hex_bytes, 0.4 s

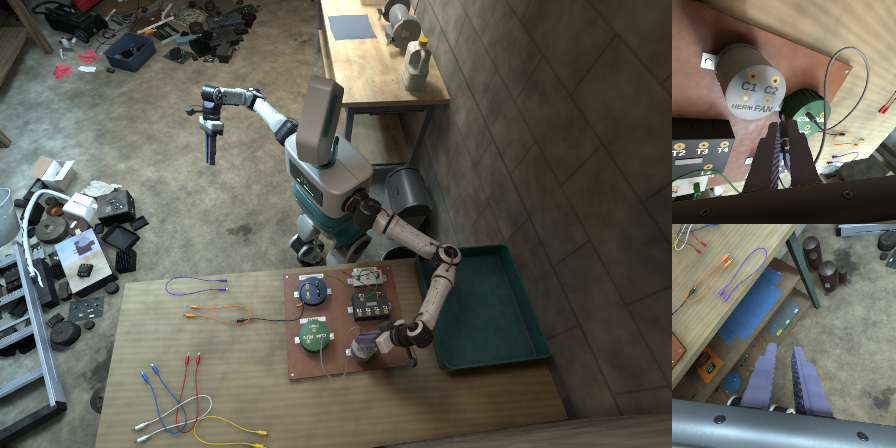R -444 1142 968, -11 82 -56, -58 40 70, 20. L 156 1248 298, -57 81 14, -69 -38 -61, 11. Base. Camera 1411, 5 86 52, 100 -6 0

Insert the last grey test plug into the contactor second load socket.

800800800800800800D856A73937368A17BD337FFF800800800
